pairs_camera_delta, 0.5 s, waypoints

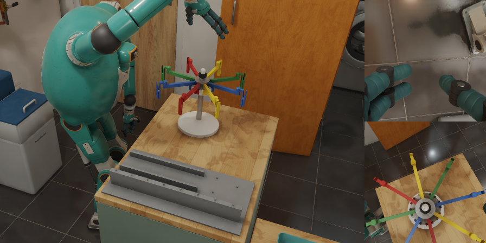R 84 -328 1328, 34 45 83, 75 40 -52, 126, tips 0 -75 146, 12 74 146, -12 74 147. L -340 69 2384, -12 84 53, -43 44 -79, 30, tips 0 24 146, 12 -23 147, -12 -23 147. Base. Camera 1829, 5 -81 -58

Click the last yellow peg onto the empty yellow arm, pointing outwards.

R: position x=+1 y=-1 z=-2 rotation rx=-0.1 ry=+0.1 rz=-0.2 thumb thumb_x=+0 thumb_y=+0 thumb_z=-1 index index_x=+0 index_y=-1 index_z=+0 middle middle_x=+0 middle_y=-1 middle_z=+0 | L: position x=+0 y=+0 z=+0 grip=+1 thumb thumb_x=+0 thumb_y=+0 thumb_z=+0 index index_x=+0 index_y=+0 index_z=+0 middle middle_x=+0 middle_y=+0 middle_z=+0 | base forward=+0 left=+0 turn_left=+0.0
